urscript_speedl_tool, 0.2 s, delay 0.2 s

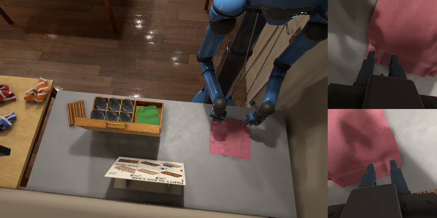R 356 1369 494, 15 98 -9, -90 18 40, 30. L 555 1368 473, -17 98 -6, -98 -17 -9, 31. Base. Camera 2255, 0 92 39, 100 0 0

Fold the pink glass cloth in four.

speedl(in_tool([0.024, -0.004, -0.014, -0.04, -0.05, -0.62]), a=5) # right
rq_move(167) # right
speedl(in_tool([0.023, -0.002, -0.014, 0.05, -0.04, 0.58]), a=5) # left
rq_move(164) # left
set_base([0.000, 0.000, 0.00])
